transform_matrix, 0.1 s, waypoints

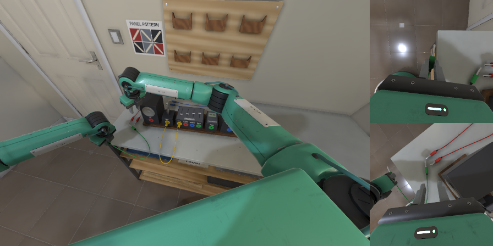R 687 103 186, 26 20 -95, 62 -79 0, 31. L 613 289 52, 21 26 -94, 78 -63 0, 14. Base. Camera 132 -19 634, 64 -19 -75, -28 -96 0
right matrix: 0.745 0.616 0.258 0.687 0.582 -0.788 0.200 0.103 0.327 0.001 -0.945 0.186; gripper: 0.031
left matrix: 0.589 0.779 0.214 0.613 0.735 -0.627 0.260 0.289 0.336 0.004 -0.942 0.052; gripper: 0.014
base: 0.000 0.000 0.000

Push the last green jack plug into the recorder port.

right matrix: 0.775 0.571 0.271 0.690 0.539 -0.821 0.190 0.146 0.331 -0.001 -0.944 0.130; gripper: 0.032
left matrix: 0.590 0.779 0.211 0.607 0.733 -0.627 0.264 0.298 0.338 -0.001 -0.941 0.052; gripper: 0.000
